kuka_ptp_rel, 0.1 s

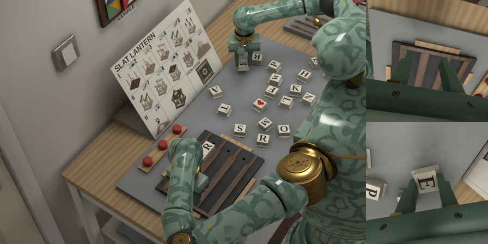R joints 88 45 -97 77 111 -89 -67, 556 -319 62, 1 -1 -100, 81 59 0, 33. L joints 80 70 -84 130 111 -103 2, 368 290 122, 0 -1 -100, 100 -1 0, 44. Torso joints 317. Base. Camera -166 949 1457, 41 -50 -76, -81 -58 -5

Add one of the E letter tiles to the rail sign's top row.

R: PTP_REL {A1 0.72, A2 -0.49, A3 -0.39, A4 2.24, A5 0.02, A6 -0.52, A7 4.56}
R: GRIP(0.3)
